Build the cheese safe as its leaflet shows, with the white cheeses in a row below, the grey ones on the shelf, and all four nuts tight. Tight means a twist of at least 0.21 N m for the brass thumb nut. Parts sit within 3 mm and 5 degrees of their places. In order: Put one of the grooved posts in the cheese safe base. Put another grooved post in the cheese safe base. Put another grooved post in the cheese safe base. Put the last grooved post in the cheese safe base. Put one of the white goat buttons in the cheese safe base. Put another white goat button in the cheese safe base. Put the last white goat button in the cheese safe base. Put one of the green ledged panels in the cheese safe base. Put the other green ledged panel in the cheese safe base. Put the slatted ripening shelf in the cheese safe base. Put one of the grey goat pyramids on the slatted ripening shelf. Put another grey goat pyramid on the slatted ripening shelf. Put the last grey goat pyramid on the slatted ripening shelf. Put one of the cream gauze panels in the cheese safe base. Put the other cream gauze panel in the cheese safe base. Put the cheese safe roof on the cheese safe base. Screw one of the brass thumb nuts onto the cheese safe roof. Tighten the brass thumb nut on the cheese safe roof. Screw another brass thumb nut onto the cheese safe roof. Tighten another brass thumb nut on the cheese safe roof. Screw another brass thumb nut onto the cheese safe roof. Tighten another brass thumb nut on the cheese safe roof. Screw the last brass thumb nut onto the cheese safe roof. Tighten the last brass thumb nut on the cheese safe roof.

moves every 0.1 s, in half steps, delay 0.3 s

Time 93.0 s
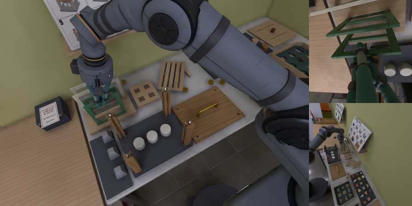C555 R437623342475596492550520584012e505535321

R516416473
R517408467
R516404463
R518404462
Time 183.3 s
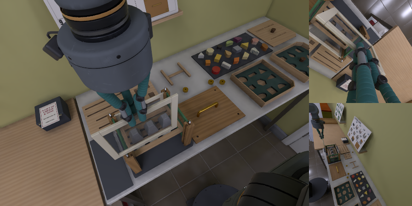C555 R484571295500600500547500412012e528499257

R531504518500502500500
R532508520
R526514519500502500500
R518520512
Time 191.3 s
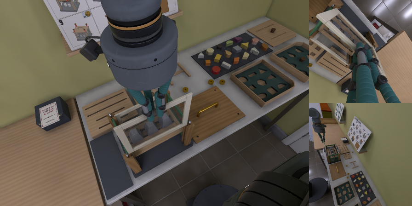C555 R492577301501600501546500411012e531498257

R498510501
R500510500
R502508499
R502508499
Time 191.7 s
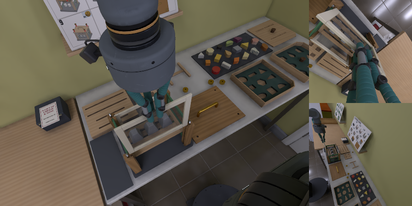C555 R492579301502600501546500411012e530498257

R500506500
hold
hold
R497502499
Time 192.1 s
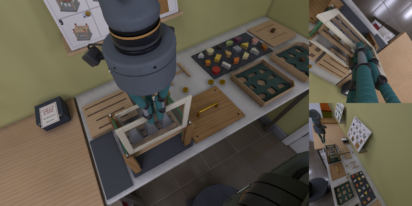C555 R493580301501600501546500411012e530498257

R497500499
R497496499
R500492500
R500488500
R500488500
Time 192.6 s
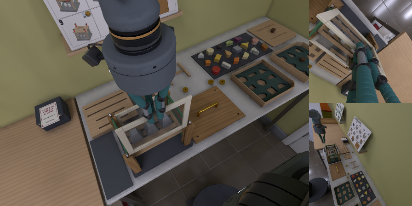C555 R492580301502600501546500411012e530498257

R500490500
hold
R500498500
hold
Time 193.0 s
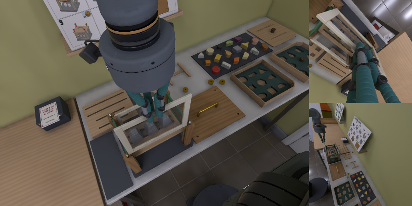C555 R492578301502600501546500411012e530498257

hold
R503502498502498499500
R507504496502496499500
R505506497
R502506499
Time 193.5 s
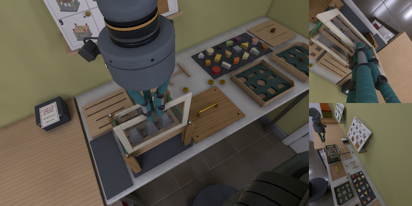C555 R492577301502600501546500411012e530498257

hold
hold
hold
R500502500
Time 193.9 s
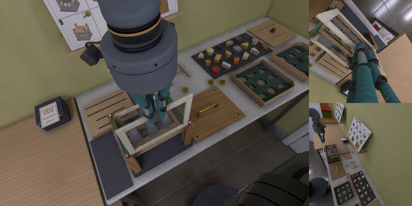C555 R493579301502600502548500412012e531498256

R501504502
R501506502
R501508502
R500508500
R500508500
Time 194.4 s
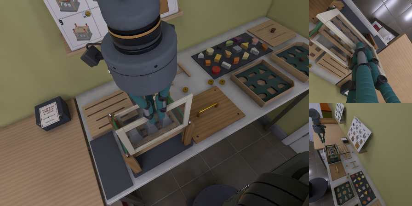C555 R493579301502600502548500412012e531498256

hold
R500504500
hold
hold
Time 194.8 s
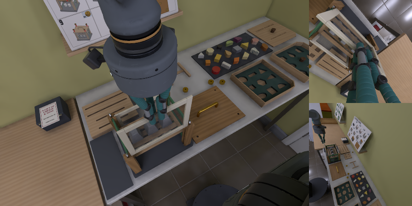C555 R493581301502600502548500412012e531498256

hold
R500512500
R500528500
R500548500
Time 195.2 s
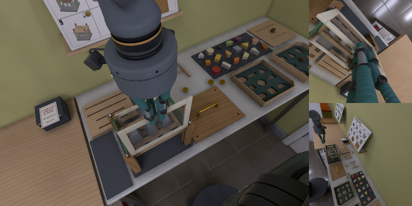C555 R493582301502600502548500412012e531498256

R500564500
R502578499
R502582499
R502582499
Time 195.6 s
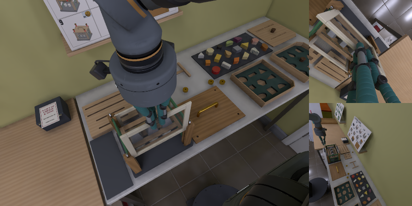C555 R493589301503600501547500412012e529499257

R500578500
R500570500
R502558499
R502542499
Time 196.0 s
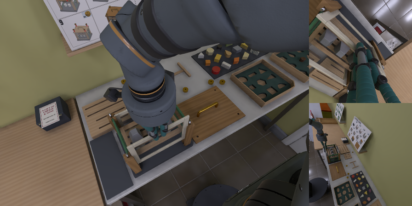C555 R493607301502600501548500412012e524500262

R501528502
R501516502
R501508502
hold
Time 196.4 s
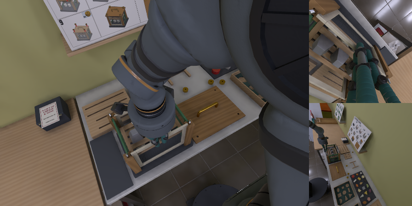C555 R493619301503600502548500412012e519503267

R501504502
R501504502500500500500
hold
hold
R500500500
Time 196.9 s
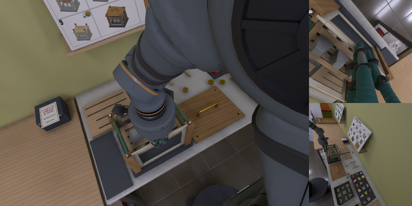C555 R493620301503600502547500412012e518504268

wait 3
R500500500500500500514
R500500500500500500513
hold
hold
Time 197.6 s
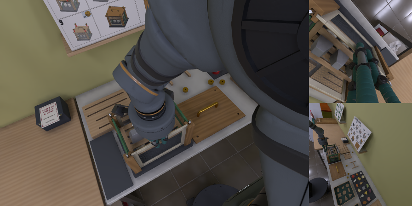C555 R493620301503600502548501412012e518504268

hold
R501496502
R501490502
R501474502
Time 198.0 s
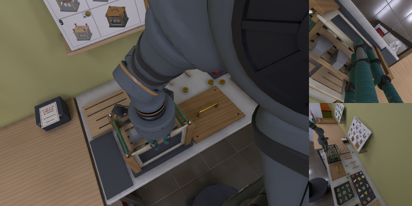C555 R493620301503600502548500412025e518504268

R501456502500498500500
R513450513500486500500
R529454526498470501500
R549470547498452501500
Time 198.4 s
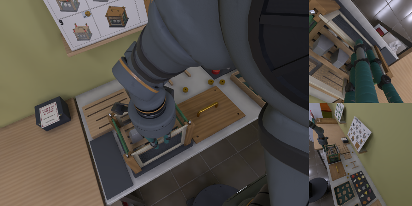C555 R493617301503600502548501412025e520503266

R565488563498438501500
R572498570497432499500
R572500570497430499500
R574506569499428498500
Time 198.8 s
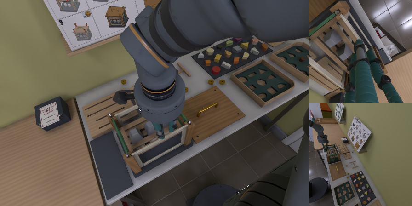C555 R499608306501600503565501424025e526500265

R571512568500426500500
R565526563500426500500
R562544558500428500500
R557560554499428498500
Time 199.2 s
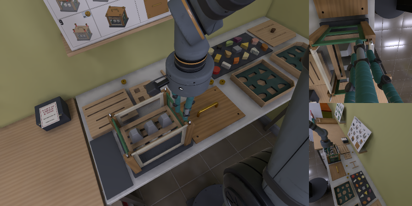C555 R515608321500600502594501466025e532499275

R554568551500428500500
R552570550500428500500
R553570549500428500500
R551568548502430499500e524540585
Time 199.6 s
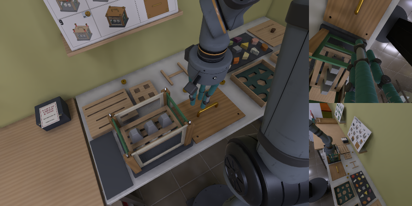C555 R529617334500600501598500520025e535502292

R547564546503434501500
R536550534503448501500
R525534524502464499500
R513516513502482499500
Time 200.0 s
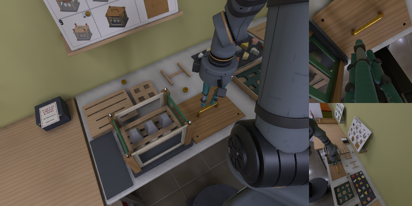C555 R540632345500600499574501567025e541509313

R502504503
R500500500
hold
R500500500500500500517
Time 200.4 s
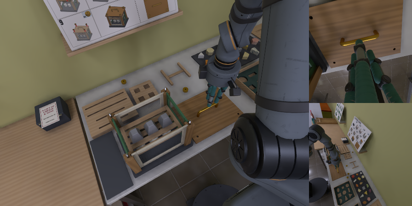C555 R546641350500600500552500585025e545514323

R500506500
R500512500
R500524500
R499534498
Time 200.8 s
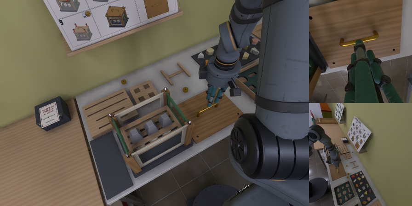C555 R546641350500600500552500585025e545514323

R501540497
R502542499
R500536500
R500530500
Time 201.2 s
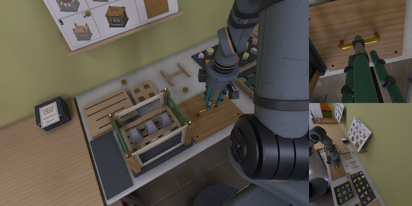C555 R546646350500600500552500585042e545518327

R500520500
R500512500
R500506500
hold
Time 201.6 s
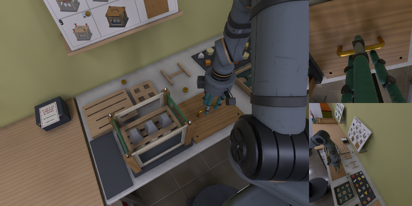C555 R546654350500600500552500585042e545523332

R500500500
hold
R500500500500500500460
hold
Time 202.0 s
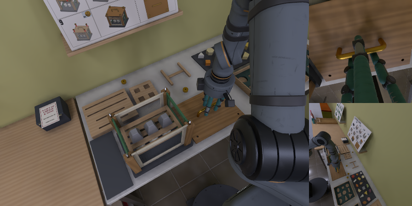C555 R546655350500600500552500585042e545525333

R500502500
hold
R500498500
hold
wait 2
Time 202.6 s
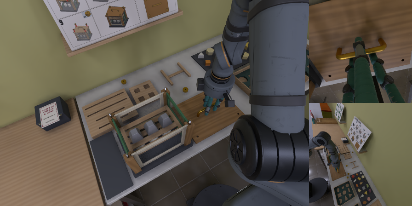C555 R546656350500600500552500585031e545525333

R500496500
R500490500
R500480500
R499470498
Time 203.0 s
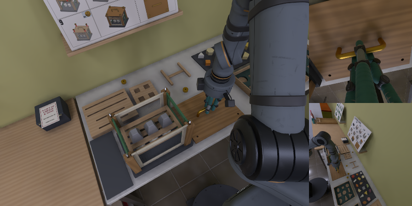C555 R546655350500600500552500585020e545525333

R499450498
R500434500
R501416502
R500402500
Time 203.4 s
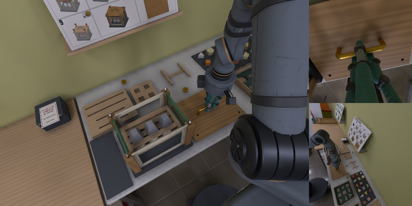C555 R546651350500600500552500585020e545522331

R500394500
R500392500
R500390500
R500392500
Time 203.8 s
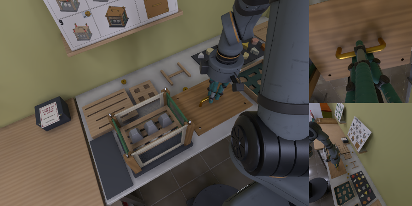C555 R546632350500600500552500585020e545510319

R498398497
R491408487
R475432466e486488438
R461460444
